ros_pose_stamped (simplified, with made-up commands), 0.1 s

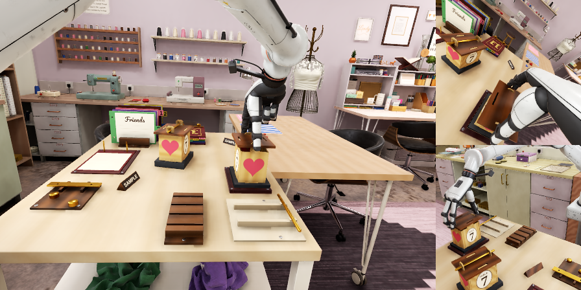R 732 -382 992, 0 2 -100, 100 -2 0, 136, tips 21 -12 176, 34 145 178, 9 145 178, -15 61 79, -31 59 72. Base. Camera 14 -219 1194, 95 -8 -31, -6 -100 5
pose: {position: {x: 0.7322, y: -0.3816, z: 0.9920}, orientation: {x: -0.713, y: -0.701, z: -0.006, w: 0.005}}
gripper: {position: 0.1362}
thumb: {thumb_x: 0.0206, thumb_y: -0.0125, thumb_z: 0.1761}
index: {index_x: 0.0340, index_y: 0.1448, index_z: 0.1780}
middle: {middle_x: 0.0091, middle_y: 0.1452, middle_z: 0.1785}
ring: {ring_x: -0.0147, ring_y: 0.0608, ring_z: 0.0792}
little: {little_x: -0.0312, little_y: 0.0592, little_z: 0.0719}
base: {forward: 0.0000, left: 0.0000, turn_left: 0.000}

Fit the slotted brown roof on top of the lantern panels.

pose: {position: {x: 0.7323, y: -0.3820, z: 0.9809}, orientation: {x: -0.713, y: -0.701, z: -0.006, w: 0.004}}
gripper: {position: 0.1214}
thumb: {thumb_x: 0.0215, thumb_y: 0.0084, thumb_z: 0.1809}
index: {index_x: 0.0335, index_y: 0.1329, index_z: 0.1807}
middle: {middle_x: 0.0089, middle_y: 0.1365, middle_z: 0.1792}
ring: {ring_x: -0.0151, ring_y: 0.0613, ring_z: 0.0787}
little: {little_x: -0.0305, little_y: 0.0592, little_z: 0.0719}
